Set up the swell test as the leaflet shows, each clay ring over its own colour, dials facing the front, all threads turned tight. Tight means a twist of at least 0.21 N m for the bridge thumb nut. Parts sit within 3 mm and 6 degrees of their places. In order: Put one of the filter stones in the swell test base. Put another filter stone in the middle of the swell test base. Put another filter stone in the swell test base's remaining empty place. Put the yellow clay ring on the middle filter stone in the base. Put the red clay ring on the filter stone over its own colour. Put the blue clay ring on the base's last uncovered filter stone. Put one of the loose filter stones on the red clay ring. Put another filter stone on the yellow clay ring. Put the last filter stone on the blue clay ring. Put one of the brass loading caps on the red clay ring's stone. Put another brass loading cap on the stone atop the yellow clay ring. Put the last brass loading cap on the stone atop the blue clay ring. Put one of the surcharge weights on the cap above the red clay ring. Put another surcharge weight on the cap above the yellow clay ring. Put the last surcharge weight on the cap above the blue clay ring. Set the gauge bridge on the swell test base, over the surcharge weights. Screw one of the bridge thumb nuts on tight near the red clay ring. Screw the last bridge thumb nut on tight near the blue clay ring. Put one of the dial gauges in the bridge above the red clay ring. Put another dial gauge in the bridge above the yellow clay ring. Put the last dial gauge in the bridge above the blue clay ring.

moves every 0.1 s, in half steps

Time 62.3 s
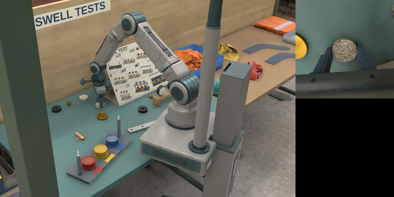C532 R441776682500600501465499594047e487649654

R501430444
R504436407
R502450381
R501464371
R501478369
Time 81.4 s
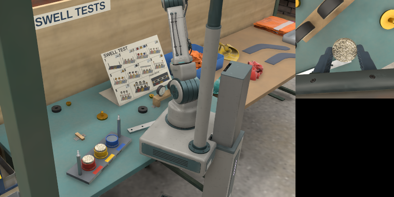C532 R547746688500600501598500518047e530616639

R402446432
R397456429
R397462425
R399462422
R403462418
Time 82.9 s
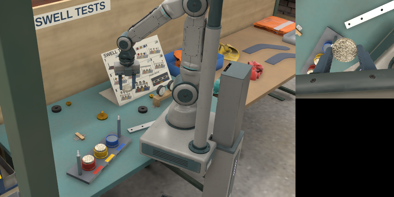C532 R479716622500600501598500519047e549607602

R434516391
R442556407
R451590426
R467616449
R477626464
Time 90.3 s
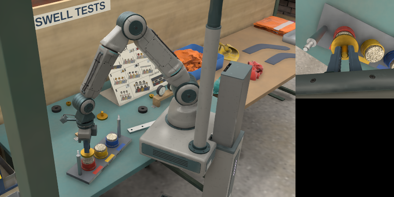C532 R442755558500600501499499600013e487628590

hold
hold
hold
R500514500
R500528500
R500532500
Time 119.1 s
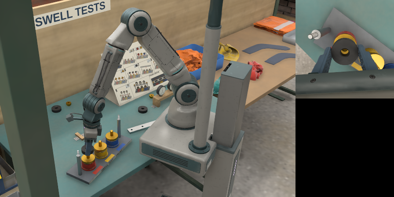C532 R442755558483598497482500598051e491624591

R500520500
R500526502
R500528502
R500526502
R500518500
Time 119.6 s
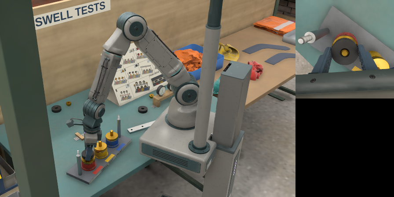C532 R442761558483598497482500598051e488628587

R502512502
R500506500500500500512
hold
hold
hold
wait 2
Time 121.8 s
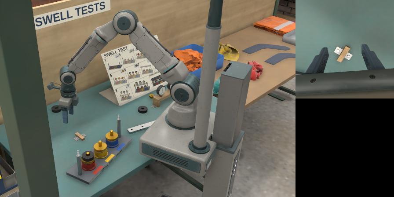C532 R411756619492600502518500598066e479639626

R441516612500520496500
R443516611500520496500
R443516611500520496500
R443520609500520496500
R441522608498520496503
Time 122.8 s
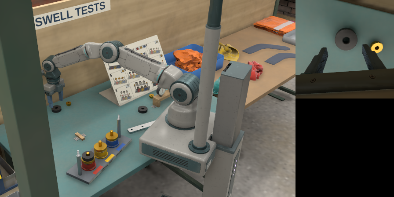C532 R385770671500600500548500587069e463682645

hold
hold
hold
hold
R500516500
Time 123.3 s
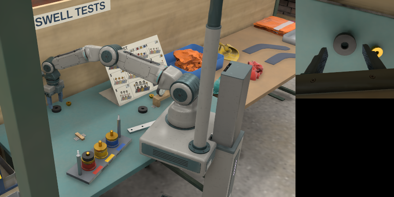C532 R384771672500600500549499587069e463685644

R500532500
R500542500
R500538500
R500524500
hold
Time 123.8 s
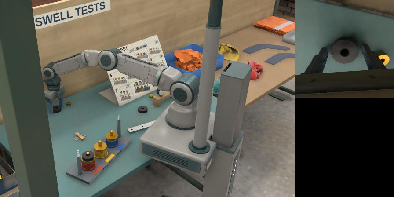C532 R384779672500600500549499587069e462690644

hold
R500498500500500500472
hold
hold
hold
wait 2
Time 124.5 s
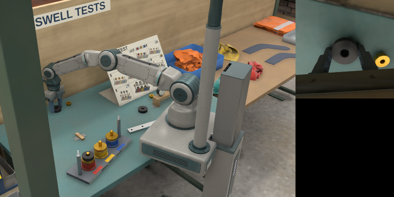C532 R384779672500600500549499587051e461690644

R507480489
R518458476e519430506
R538444449
R558446425
R568454408
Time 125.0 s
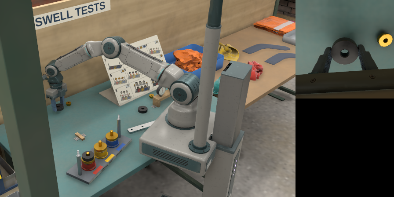C532 R390771663500600501549500587051e466671644

R572460403
R574468401
R574470401
R574470403
R574470405500500500500
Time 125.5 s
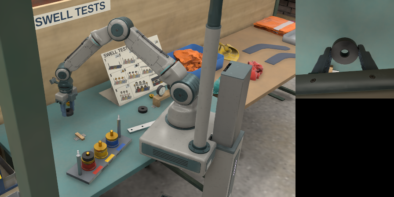C532 R408763638500600501549500587051e475647634

R574470405
R574472403
R572472403
R572472403e540450452
R572470403
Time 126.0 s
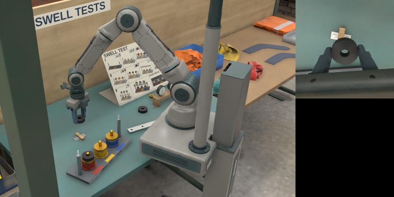C532 R427756614499600501549500587051e485631620

R574470403
R572472401
R572476401
R572482403
R570492408
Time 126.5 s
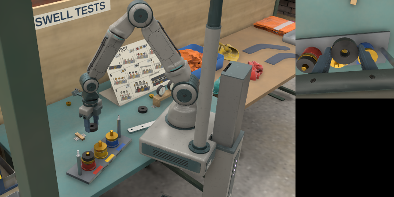C532 R445750589499600501549500587051e496621606

R556508427
R538522451
R518520476
hold
R500500500
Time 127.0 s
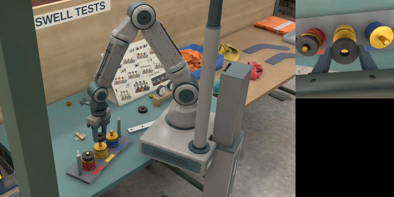C532 R453753578500600500549500587051e496620600

hold
hold
hold
R498508500
R498516500
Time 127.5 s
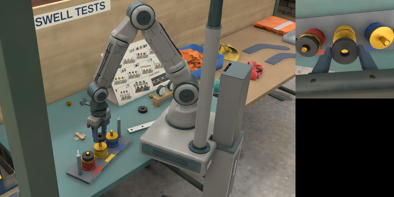C532 R453754578500600500549500587051e496621600

R498520500
R500518500
R502522500
R502528500
R502528500
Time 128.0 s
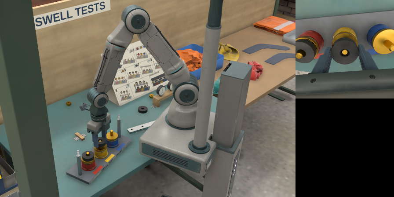C532 R453760578500600500549500587051e491624598

R500522502
R500514502
R500510500500500500512
hold
hold
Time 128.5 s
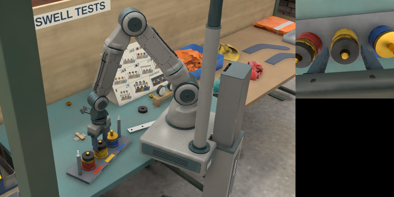C532 R453764578500600500549500587063e488626597

hold
hold
hold
R500470504
R501440514
R500426550
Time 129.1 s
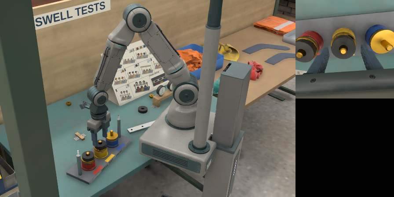C532 R453758579500600500549500587063e493623599

R500436588
R498458619500498500500
R499478629e534488569
R500494635
R498502635
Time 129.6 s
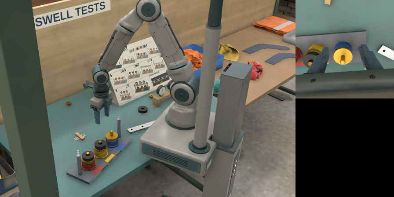C532 R453748610499600500548500588063e504618615

R498506635500498500500
R500506633
R500506633
R499506629
R499504606
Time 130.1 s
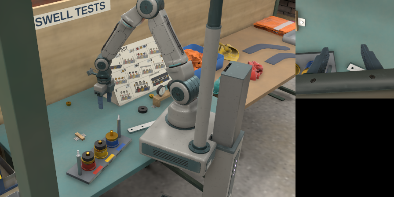C532 R453750643500600500548500588063e506621631

R499502578502498500500
R500500542
hold
hold
hold
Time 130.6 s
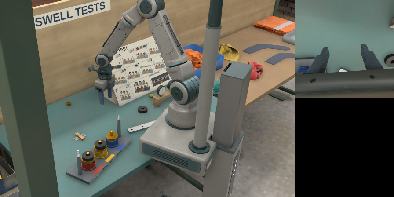C532 R453750651500600501547500588063e506623635

B496500501
B486500501
B471500500
R504498498 B456500500
B444500500
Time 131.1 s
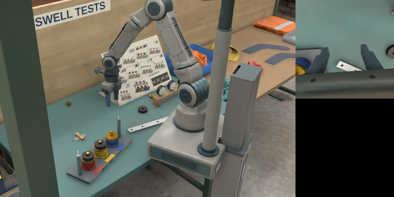C532 R464750645500600501547499588063e515622631

B437500500
B436500500
B441500500
B449500500
B461500500
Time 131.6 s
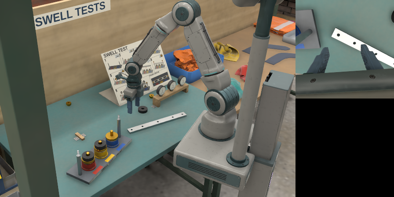C532 R490750631500600501547499588063e541622617

B476500500
hold
hold
hold
hold
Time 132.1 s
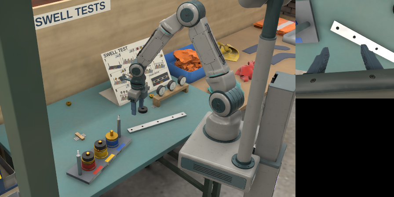C532 R493750629500600501547499588063e546622614

hold
hold
R502508528
R507516558500500500503
R512526591500502500500
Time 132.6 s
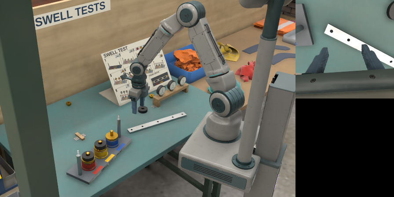C532 R494752636500600501547499588066e546624617

R513532607
R514536617500502500500
R516540619500502500500
R516546617
R513552607500502500503
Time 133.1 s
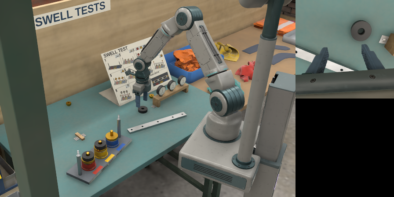C532 R499762665500600500548500588067e546635634

R509556580
R506552550
R502534520
R501512506
hold
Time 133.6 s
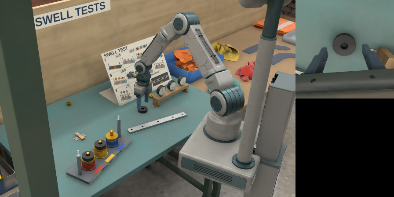C532 R500771675500600500549500587069e545644643

hold
hold
hold
R498500498
hold
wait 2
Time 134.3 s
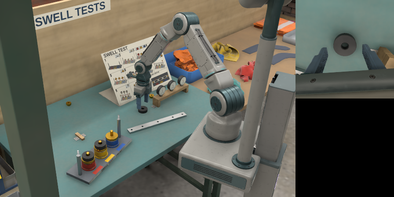C532 R499771674500600500549500587069e545644642

R500516500
R500532500
R500542500
R502538502
R502524502
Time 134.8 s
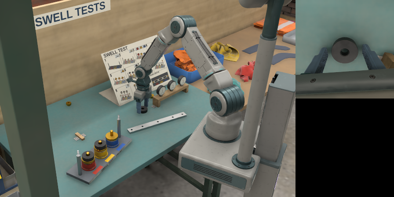C532 R499778674500600500549500587069e542648645

hold
hold
R500498498500500500472
hold
R500500500
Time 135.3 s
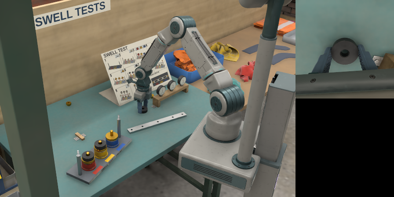C532 R500779674500600500549500587050e542649645

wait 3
R500500500
R500496500
R496472496
R489444489500498500500
R471418470502490500500e517450466
R453410448500484500500e510448457
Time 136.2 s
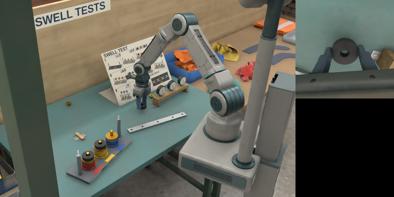C532 R497770672500600501547499588050e544643641

R434418431500478500500
R425430420500476500500
R422442412500474500500
R426446408500474500500
R433446403500472500500
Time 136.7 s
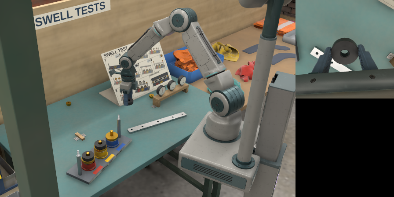C532 R479753652500600501527499596050e540635629

R441446399500472500500
R452446392500472500500
R462446389500472500500
R472446386498472500500
R480450383498474500500
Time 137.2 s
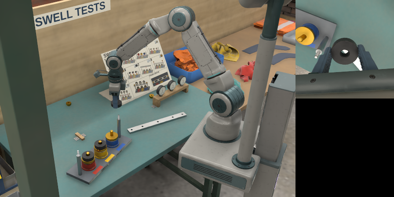C532 R467739625500600501503499600050e538628615

R486468381500474500500e499484460
R488494381500474500500
R492540404500478500500
R494580434498484500500
R497588466
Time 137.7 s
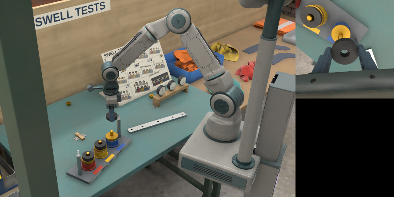C532 R464743599500600501483499599050e532629608

R499570488500496500500
R502536498
R502512500
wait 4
R500498502
hold
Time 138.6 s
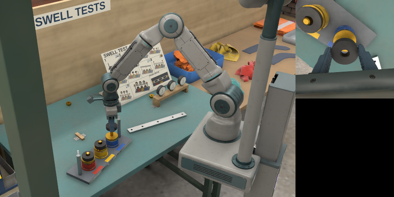C532 R464753598500600501481499598050e527633608

hold
hold
R500508500
R500516500
R500520500
R500518500
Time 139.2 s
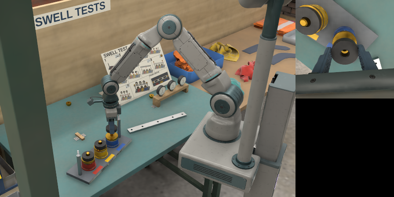C532 R464756598500600501481499598050e525635608

R502522500
R502528500
R500528500
R500522500
R500514500
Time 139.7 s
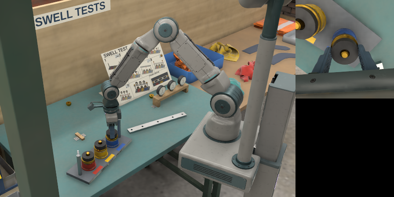C532 R464762598500600501481499598050e522638608

R500510500500500500512
hold
hold
hold
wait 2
R502470500
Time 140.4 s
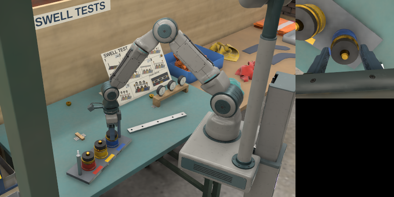C532 R464763598500600501481499598062e521639608

R504438502
R511404509
R524392520500496500497
R546402542500492500500
R571430560500488500496
